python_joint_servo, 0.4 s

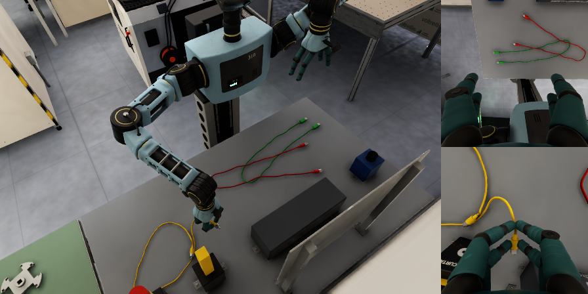R joints 108 69 -119 94 -84 78 91, 478 -391 77, 0 1 -100, -38 93 1, 0, tips 18 -5 131, 19 8 131, -19 11 130, -19 -11 130. L joints 151 44 -107 113 -40 99 -24, 319 142 366, 0 0 -100, 0 -100 0, 112, tips 19 66 131, 19 -66 131, -19 -66 131, -19 66 131. Torso joints 694. Base. Camera 846 -512 966, -54 28 -79, 53 84 -6
right.servo_j([1.889, 1.197, -2.069, 1.639, -1.463, 1.364, 1.585])
right.gripper.move(0.000)
right.move_thumb(0.018, -0.005, 0.131)
right.move_index(0.019, 0.008, 0.131)
right.move_middle(-0.019, 0.011, 0.130)
right.move_ring(-0.019, -0.011, 0.130)
left.servo_j([2.642, 0.770, -1.870, 1.976, -0.701, 1.729, -0.411])
left.gripper.move(0.112)
left.move_thumb(0.019, 0.066, 0.131)
left.move_index(0.019, -0.066, 0.131)
left.move_middle(-0.019, -0.066, 0.131)
left.move_ring(-0.019, 0.066, 0.131)
torso.move(0.694)
base.move(0.000, 0.000, 0.000)

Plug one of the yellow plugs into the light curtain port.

right.servo_j([1.804, 1.179, -2.063, 1.326, -1.414, 1.325, 1.628])
right.move_thumb(0.018, 0.016, 0.118)
right.move_index(0.019, -0.023, 0.111)
right.move_middle(-0.019, -0.018, 0.113)
right.move_ring(-0.019, 0.017, 0.113)
left.servo_j([2.641, 0.770, -1.871, 1.975, -0.703, 1.729, -0.412])
